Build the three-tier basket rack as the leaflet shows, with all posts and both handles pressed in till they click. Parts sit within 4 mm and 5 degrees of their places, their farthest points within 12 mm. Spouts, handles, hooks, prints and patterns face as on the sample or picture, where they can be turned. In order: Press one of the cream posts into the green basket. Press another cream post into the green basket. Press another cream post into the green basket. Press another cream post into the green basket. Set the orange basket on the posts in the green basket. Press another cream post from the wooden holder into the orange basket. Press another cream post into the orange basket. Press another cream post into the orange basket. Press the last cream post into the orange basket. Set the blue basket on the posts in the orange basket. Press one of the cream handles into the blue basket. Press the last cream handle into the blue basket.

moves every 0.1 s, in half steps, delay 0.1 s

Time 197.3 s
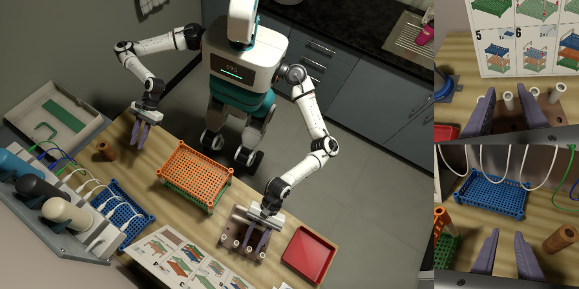C563 R418745375464571440414500552028e403712475 L536762276469571437410500544040e612732367

R458510514
R478504506
hold
hold
hold
hold
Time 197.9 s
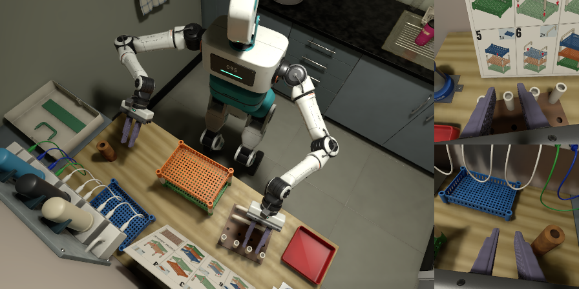C563 R410747377463571440414499552028e401712484 L537762276469571436410500544040e612732367

L496516496
L494532490
L492548486
L492554484
L494554486
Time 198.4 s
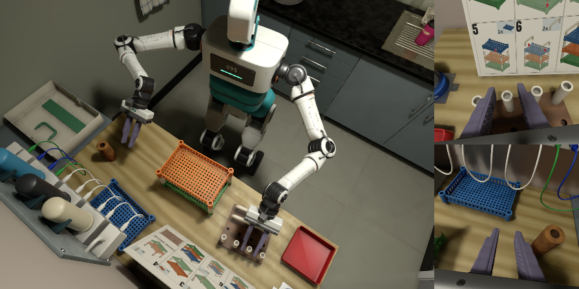C563 R410747377463571440414499552028e401712484 L535769274469571437410500544040e610734367

L494546488
L496530490
L496518494
L498510498
hold
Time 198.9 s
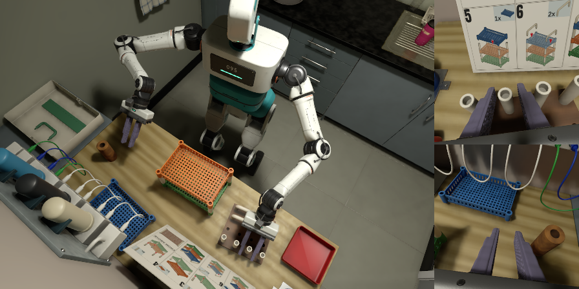C563 R410747377463571440414499552028e401712484 L534779271469571437410500544040e607738368

hold
L500498500498500500460
hold
hold
hold
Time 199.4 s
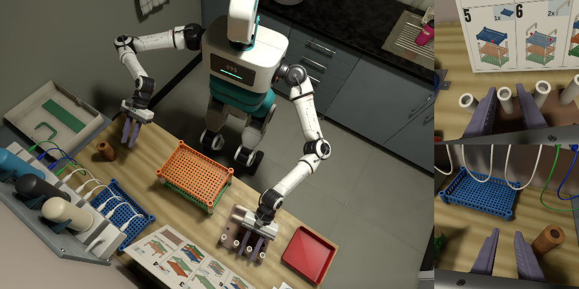C563 R410747377463571440414499552028e401712484 L534779271469570436410500544025e607738368

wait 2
L500498500
L500484500
L500466502
L498452508
L492442514
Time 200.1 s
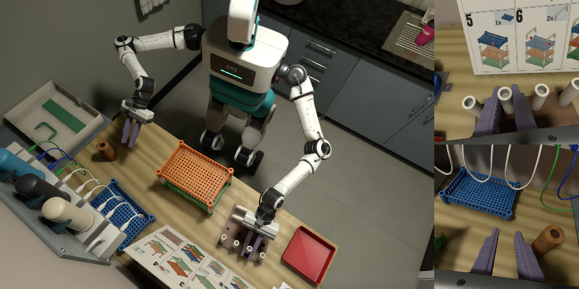C563 R410747377463571440414499552028e401712484 L534775271469570436410500544019e607737368

L484428526
L478418536
L470414542
L462416544502502500500
L448426548502504500500
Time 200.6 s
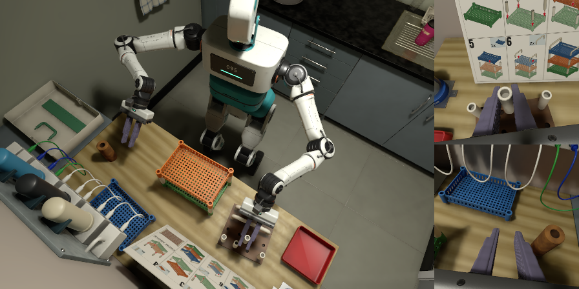C563 R410747377463571440414499552028e401712484 L529755279469570436410500543019e607731365

L436438552500506500500
L428446554500508500500
L424452556500512500500
L420460558500512500500
L420468558500512500500
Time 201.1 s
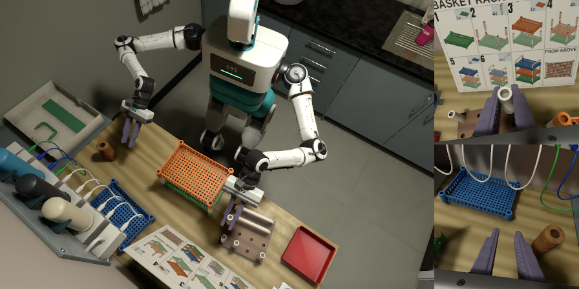C563 R410747377463571440414499552028e401712484 L511738294465570438413500550019e596726361

L430476550
L442482540502504500500
L462498526
L480510514
hold
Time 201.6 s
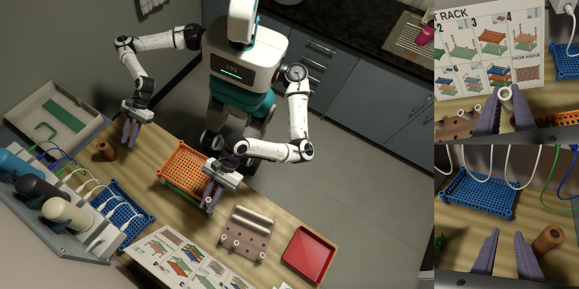C563 R410747377463571440414499552028e401712484 L494732306462571441416500555019e583723359

hold
L500500500
hold
L500502502
L508508510
L514514518498500500500
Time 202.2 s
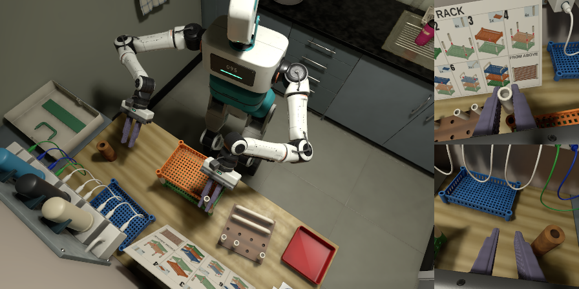C563 R410747377463571440414499552028e401712484 L493733307461571441416500555019e583724359

L512518516
L506520510
L502522504
L500522500
L500518500
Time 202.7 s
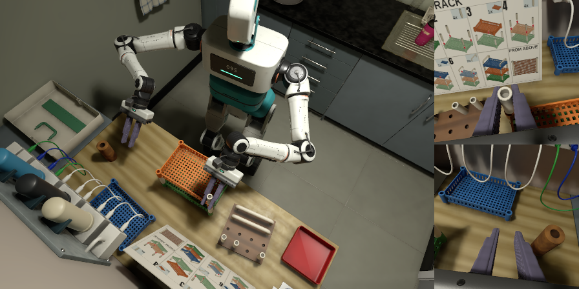C563 R410747377463571440414499552028e401712484 L495739310461570440416500555019e587727360

L500512500
L502508500
L502508500502500498500
hold
hold
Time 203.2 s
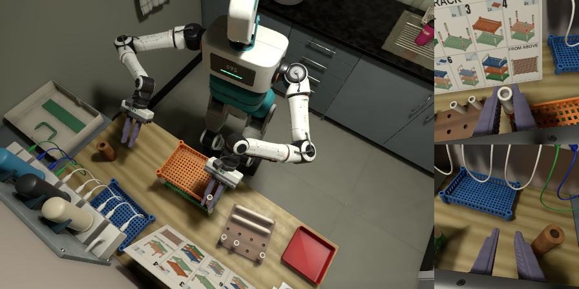C563 R410747377463571440414499552028e401712484 L495740310461570440416500555019e587728360

L500522500502500498500
L498536500504500496500
L500546500506500496500
L500552500
L500554500
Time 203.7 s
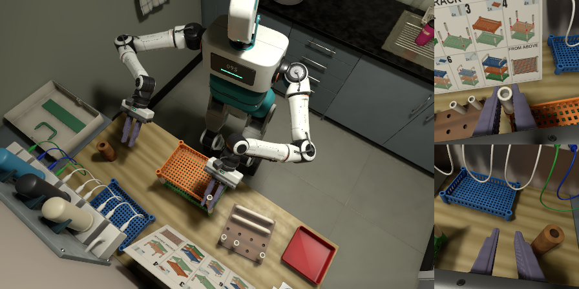C563 R410746378463571440414499552028e401712484 L495740310461570440416500555019e587729361

hold
hold
L500528500504500496500
L500508500502500498521
L500502500
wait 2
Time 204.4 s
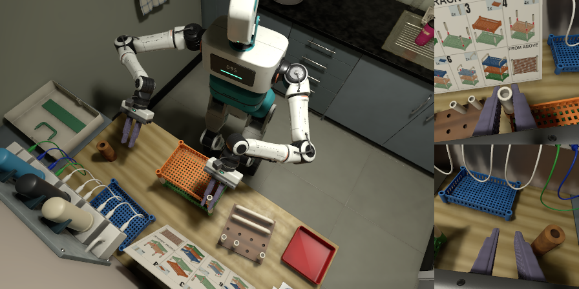C563 R410747377463571440414499552028e401712484 L495740310461570441416500555019e587728360

hold
hold
L500496500
L502482504
L504466508
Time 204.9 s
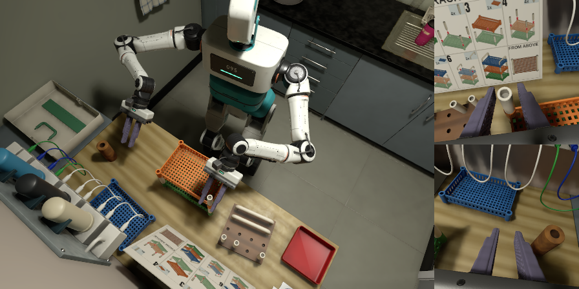C563 R410746377463571440414499552028e401712484 L495740310461571441416500555040e587728360

L506450512
L510442510
L510448494500504500500
L510464476500508500500
L518492452500510500500
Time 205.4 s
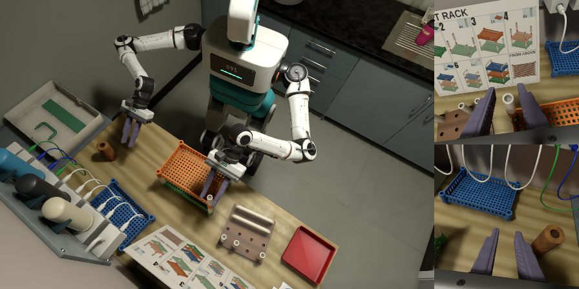C563 R410746377463571440414499552028e401712484 L497728311461571441417500556040e586722359

L524518438500512500500
L534546436500512500500
L542562442498510502500
L548570452498510502500
L552574460500510500500
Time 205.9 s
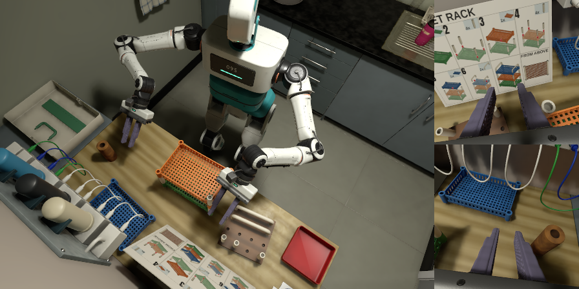C563 R410747377463571440414499552028e401712484 L505734296455571446423500564040e595724360

L552576464500510500500
L550574464500510500500
L548568466500510500500
L542560468500510500500
L532546474500508500500
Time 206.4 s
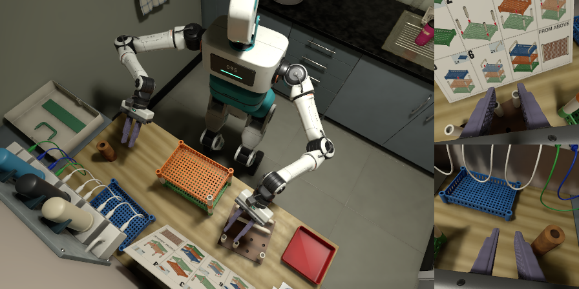C563 R410747377463571440414499552028e401712484 L519754286449571450430500571040e608731365

L520530482500506500500
L510514490
hold
hold
hold
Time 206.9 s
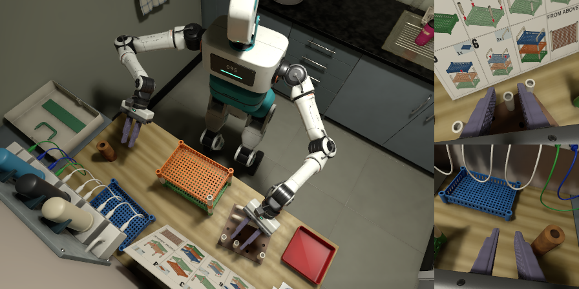C563 R410747377463571440414499552028e401712484 L524762281447571453434500575040e610732367

hold
hold
L498500502
hold
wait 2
L496516496
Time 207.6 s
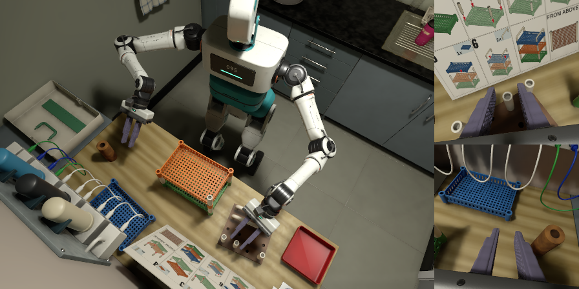C563 R410747377463571440414499552028e401712484 L524762282447571453433500575040e610732367

L492534492
L488548490
L488554488
L490552488
L490546490
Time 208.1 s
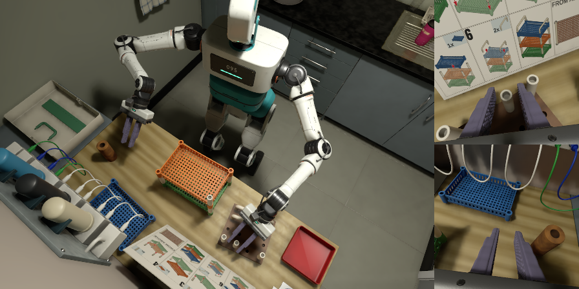C563 R410747377463571440414499552028e401712484 L521773279447571453434500575040e607736367

L492532494
L496518496
L500508496
hold
hold
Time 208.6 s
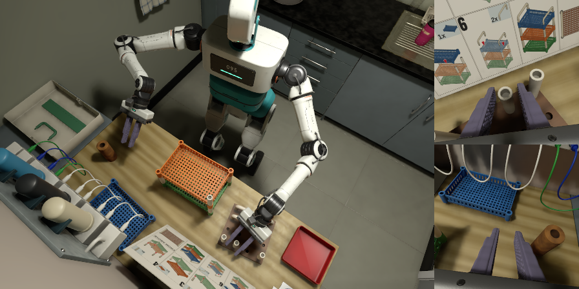C563 R410747377463571440414499552028e401712484 L520779278447571453433500575040e604738367

L500498502500500500460
hold
L500500500
hold
hold
hold
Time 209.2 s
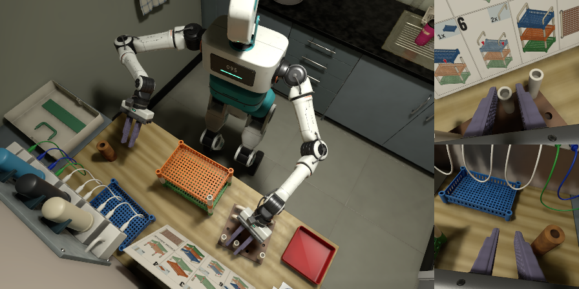C563 R410747377463571440414499552028e401712484 L520779278447571453433500575023e604738367

L500496500
L500482500
L500464502
L500450512
L500442524
